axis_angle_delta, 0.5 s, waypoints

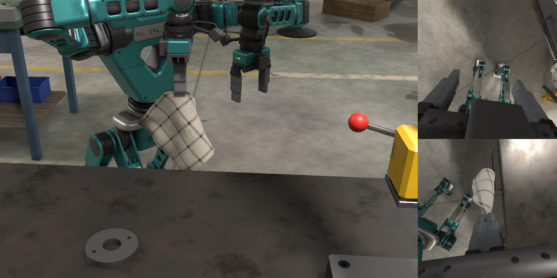R 404 -145 196, 2 -2 -100, 74 -67 3, 2. L 409 89 121, 0 0 -100, 0 -100 0, 94. Camera 1272 -801 619, -67 58 -46, 65 76 0

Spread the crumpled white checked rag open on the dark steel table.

right position: 0.4 -0.3 -11.0; rotation: 0.97 0.08 -0.25 0.2; gripper: 0.0
left position: 0.0 -0.1 0.0
